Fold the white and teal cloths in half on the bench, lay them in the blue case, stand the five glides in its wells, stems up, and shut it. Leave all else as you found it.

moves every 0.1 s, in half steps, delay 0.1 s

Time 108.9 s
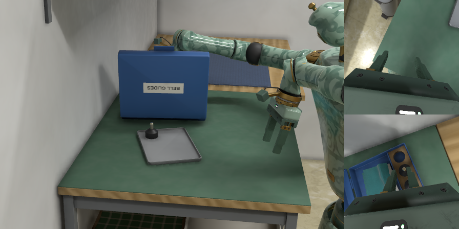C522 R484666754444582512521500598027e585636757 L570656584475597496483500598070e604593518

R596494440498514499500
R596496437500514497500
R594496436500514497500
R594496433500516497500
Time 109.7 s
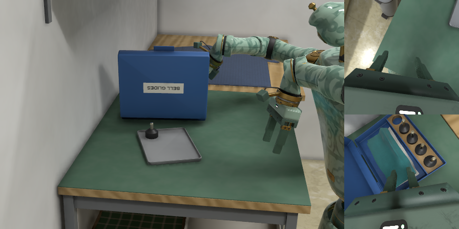C522 R524663726447582524542501591027e601632766 L570656584475597496483500598070e604593518

R579498420500516497500
R574498413500516497500
R559498406500516497500
R544498399500516497500
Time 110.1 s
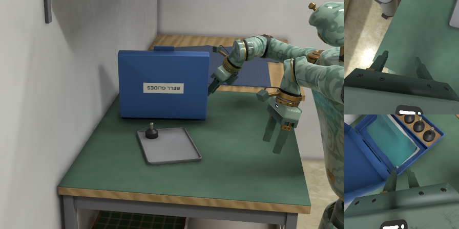C522 R538663711450582529551501586027e594630763 L570656584475597496483500598070e604593518

R520498393501516498500
R500498389501516498500e398428392
R484500389500516500500e413426384
R477500391498516499500
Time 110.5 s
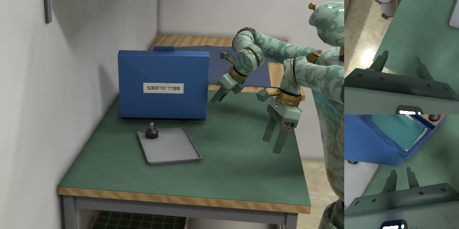C522 R540663686454582536561500579027e569616740 L570656584475597495483500598070e604593518

R473500393498516499500
R467498393498516499500
R462498394497514500500
R455500399497514500500e470500388
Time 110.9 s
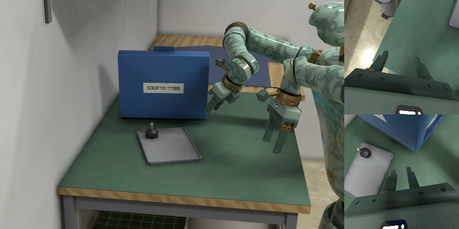C522 R534663667459582540570499572027e561609721 L570656584475597495483500598070e604593518

R441500415499516502500e476514401
R422502434499520502500e482528414
R405502466497520500500
R396502496497520500500
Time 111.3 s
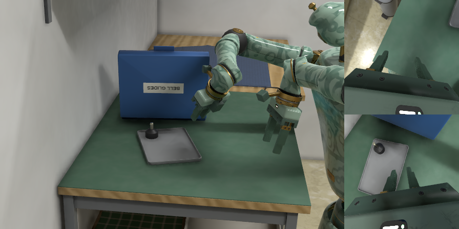C522 R518663651466582546580499560027e555613696 L570656584475597496483500598070e604593518

R394502523499518502500
R398504539499516502500
R405504550499514502500
R413504552499512502500
